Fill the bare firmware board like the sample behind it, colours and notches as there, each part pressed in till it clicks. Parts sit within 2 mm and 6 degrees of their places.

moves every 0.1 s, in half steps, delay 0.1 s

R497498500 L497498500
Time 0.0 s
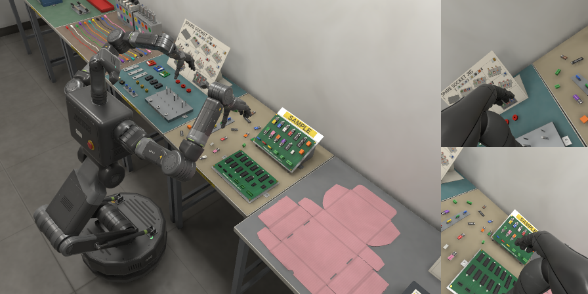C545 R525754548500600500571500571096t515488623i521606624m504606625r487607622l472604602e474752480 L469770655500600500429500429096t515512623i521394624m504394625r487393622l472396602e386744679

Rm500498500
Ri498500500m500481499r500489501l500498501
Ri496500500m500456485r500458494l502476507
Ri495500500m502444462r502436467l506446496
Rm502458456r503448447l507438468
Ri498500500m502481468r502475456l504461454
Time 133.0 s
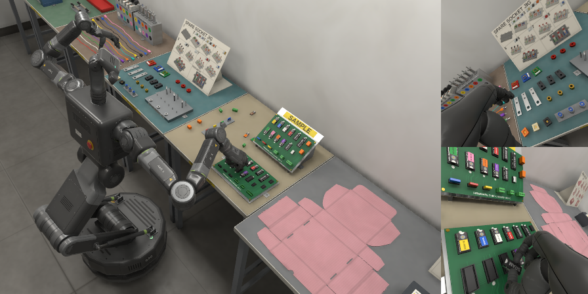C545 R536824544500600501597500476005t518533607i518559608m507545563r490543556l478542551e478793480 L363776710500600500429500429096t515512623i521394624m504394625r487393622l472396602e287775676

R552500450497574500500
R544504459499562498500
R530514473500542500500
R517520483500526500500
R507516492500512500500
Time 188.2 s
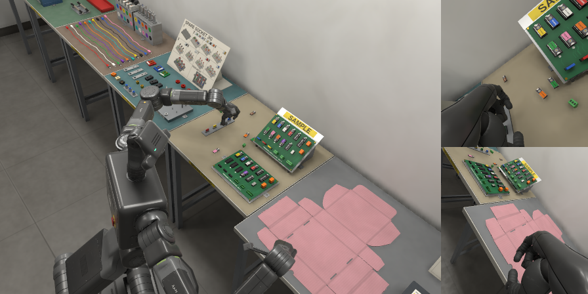C545 R560797412500600500541500591005t518532607i518561608m507544575r490540566l479539559e498785349 L530813610499600500430499428027t516483607i516424608m506457574r490460566l479461560e433775606

L580556513500480497500
L562548509500484497500
L539538507502490499500
L519528505e527504489
L507514502
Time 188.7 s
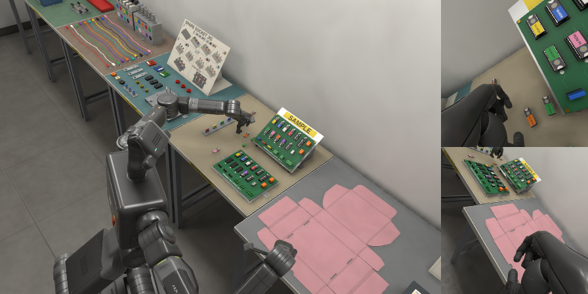C545 R561797412500600500541500591005t518532607i518561608m507544575r490540566l479539559e498785349 L547827613499600500440499420028t516483607i516423608m506456574r490460566l478461560e452781601

hold
hold
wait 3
L496496501
L494496502
L496496501
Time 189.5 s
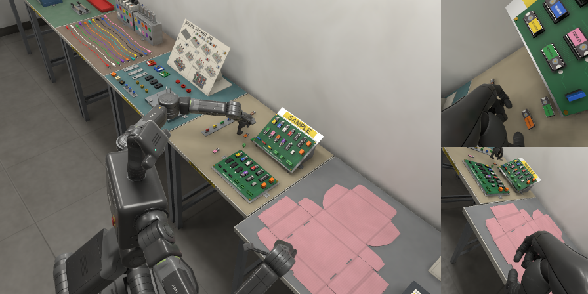C545 R560797412500600500541500591005t518532607i518561608m507544575r490540566l479539559e498784349 L547828613500600500440500420028t516483607i516423608m506456574r490460566l478461560e453780600

hold
hold
L508510494500498500500
L518524488
L518534488
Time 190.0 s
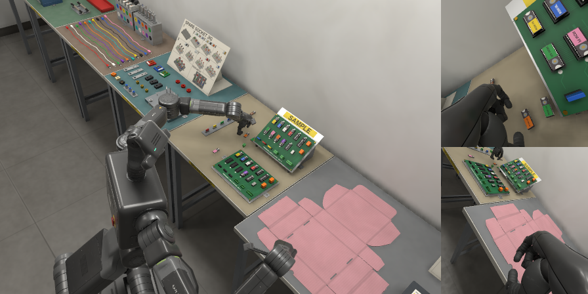C545 R560797412500600500541500591005t518532607i518561608m507544575r490540566l479539559e498784349 L548829612500600500441500419028t516483607i516423608m506456574r490460566l478461560e453781600

L509532495
L502524499
L498516501
L498510501
L498508501
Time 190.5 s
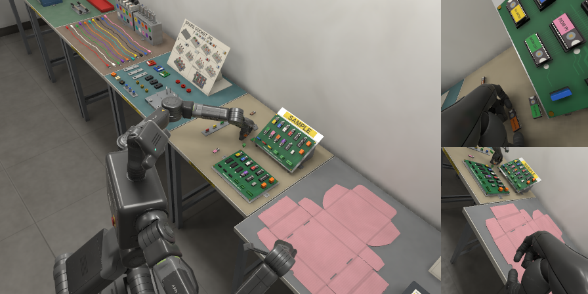C545 R560797412500600500541500591005t518532607i518561608m507544575r490540566l479539559e498784349 L550836611499600500441500419028t516483607i516423608m506456574r490460566l478461560e456784598

hold
L497504500
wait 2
L497496500
L497490500t500497500i500503501
L498490501t501494499i501505500
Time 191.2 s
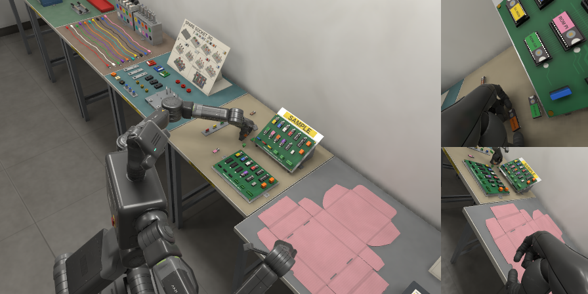C545 R560797412500600500541500591005t518532607i518561608m507544575r490540566l479539559e498785349 L550836611500600500441500419028t516483607i516423607m506456574r490460566l478461560e456784598

L498492501t501495500i501505500
Li501505500
Lt500499500i500505500
Lt500499500i500505500
Lt499501499i500501499
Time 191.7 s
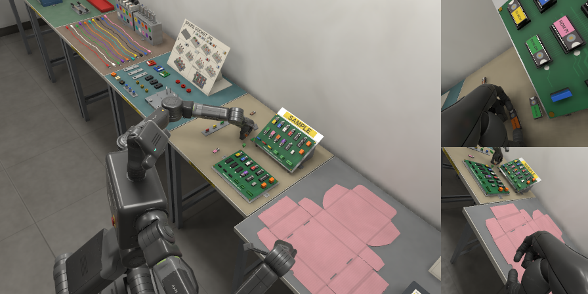C545 R560797412500600500541500591005t518532607i518561608m507544575r490540566l479539559e498784349 L550835611500600500441500419020t517478607i517429608m506456574r490460566l478461560e456784598

Lt500499499i501503498m500500498r500500498l501500498
Lt500498499m500500497r500500497
Lt501495499i501504499m500500497r500500497l501500497
Li500505499m500500497r500500497
Lm500500497l500499498
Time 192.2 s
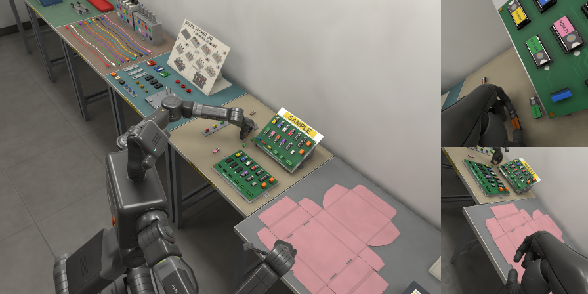C545 R560797412500600500541500591005t518532607i518561608m507544575r490540566l479539559e498784349 L550835611500600500441500419020t517478606i517431607m506456572r490460564l479461558e456784598

Lt500495498i501507498m500500497r500499497l500499498
Lm500500497l500499498
L498496501t500494498i501508497m500500497r500499498l500499498
L498488501t500493498i501509497m500500497r500499498l500499498
L497472500499502498500
